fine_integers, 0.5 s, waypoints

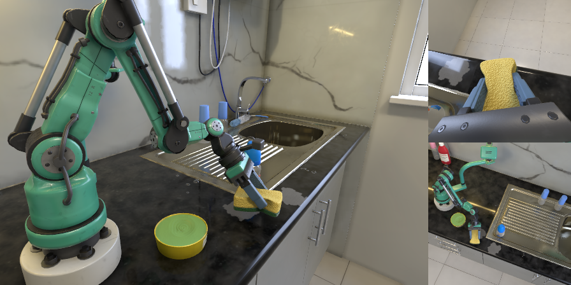R 350 91 58, 59 -25 -77, -38 -92 0, 41. Camera 185 -375 342, 12 94 -32, 99 -12 2
34968,9102,5796,27803,-5551,10085,4127

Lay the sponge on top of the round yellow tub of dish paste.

34057,8743,5936,27590,-6239,9930,3890
